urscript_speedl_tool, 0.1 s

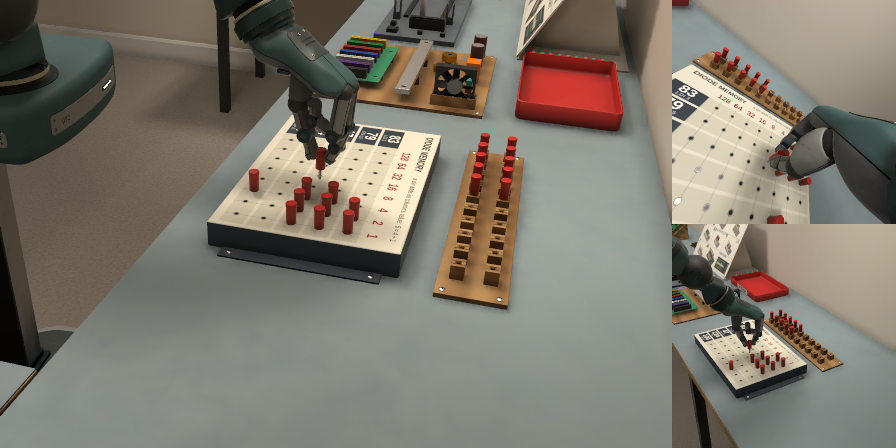R -2 370 786, 1 100 0, 87 -1 -49, 0, tips 15 37 124, 17 57 125, 6 44 63. Camera 447, 2 51 86, 100 -4 0

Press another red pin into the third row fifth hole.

speedl(in_tool([-0.001, -0.015, 0.009, 0.00, 0.00, 0.00]), a=5)
rq_move(255)
set_thumb([0.000, 0.000, 0.000])
set_index([0.000, 0.000, 0.000])
set_middle([0.000, 0.000, 0.000])
